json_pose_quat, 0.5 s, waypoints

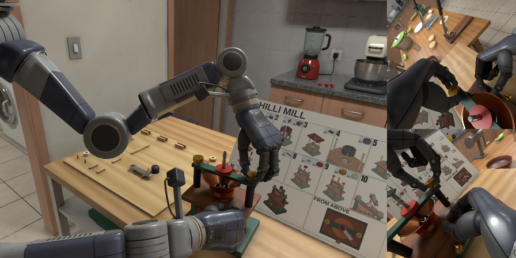R 512 -36 988, 44 80 -41, 88 -48 1, 0, tips 19 34 124, 17 55 124, 6 44 73, -10 40 64, -21 40 58. L 570 -31 1065, 0 1 -100, -29 96 1, 17, tips 16 -31 124, 23 -62 125, 6 -63 125, -9 -41 57, -21 -40 52. Base. Camera 269 -473 1392, 31 86 -40, 94 -33 3
{"right": {"position": [0.512, -0.036, 0.988], "rotation": [0.274, -0.720, -0.432, -0.470], "gripper": 0.000, "thumb": [0.019, 0.034, 0.124], "index": [0.017, 0.055, 0.124], "middle": [0.006, 0.044, 0.073], "ring": [-0.010, 0.040, 0.064], "little": [-0.021, 0.040, 0.058]}, "left": {"position": [0.570, -0.031, 1.065], "rotation": [0.001, 0.148, -0.989, -0.004], "gripper": 0.017, "thumb": [0.016, -0.031, 0.124], "index": [0.023, -0.062, 0.125], "middle": [0.006, -0.063, 0.125], "ring": [-0.009, -0.041, 0.057], "little": [-0.021, -0.040, 0.052]}, "base": [0.000, 0.000, 0.000]}

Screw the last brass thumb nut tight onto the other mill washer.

{"right": {"position": [0.512, -0.034, 0.978], "rotation": [0.276, -0.724, -0.434, -0.460], "gripper": 0.003, "thumb": [0.015, 0.033, 0.124], "index": [0.015, 0.060, 0.125], "ring": [-0.010, 0.041, 0.064]}, "left": {"position": [0.571, -0.031, 1.066], "rotation": [0.001, -0.222, -0.975, 0.005], "gripper": 0.002, "thumb": [0.014, -0.041, 0.122], "index": [0.023, -0.058, 0.124], "middle": [0.006, -0.060, 0.123], "ring": [-0.010, -0.042, 0.056], "little": [-0.021, -0.041, 0.051]}}
